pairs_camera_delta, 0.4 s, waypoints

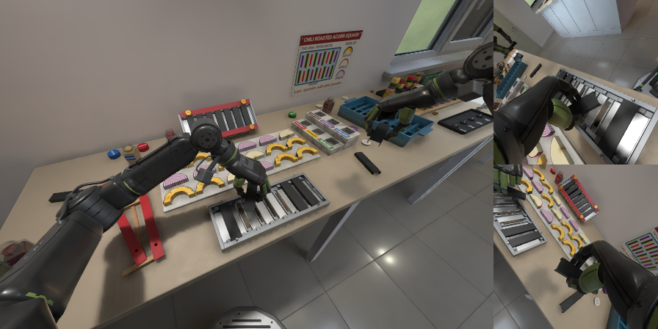R 386 -90 518, 1 72 69, -76 -44 48, 27, tips 15 27 125, 24 68 125, 7 68 125, -10 42 56, -22 41 51. L 12 91 517, 0 72 69, -100 -6 7, 27, tips 14 -26 124, 23 -68 125, 6 -69 125, -10 -42 56, -22 -42 51. Base. Head 0 44. Camera 513, 0 -72 -70

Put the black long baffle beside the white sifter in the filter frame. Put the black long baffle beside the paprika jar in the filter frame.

R: position x=-116 y=+37 z=-34 rotation rx=-0.7 ry=-21.2 rz=-19.7 grip=-15 thumb thumb_x=+1 thumb_y=+15 thumb_z=-4 index index_x=-1 index_y=-8 index_z=-2 middle middle_x=+0 middle_y=-8 middle_z=-3 ring ring_x=+0 ring_y=+0 ring_z=+0 little little_x=+0 little_y=+0 little_z=+0 | L: position x=-14 y=+29 z=-11 rotation rx=-0.3 ry=-18.0 rz=-17.4 grip=-15 thumb thumb_x=+2 thumb_y=-14 thumb_z=-4 index index_x=-1 index_y=+7 index_z=-2 middle middle_x=-1 middle_y=+8 middle_z=-3 ring ring_x=+0 ring_y=+0 ring_z=+0 little little_x=+1 little_y=+1 little_z=+1 | base forward=+0 left=+0 turn_left=+0.0
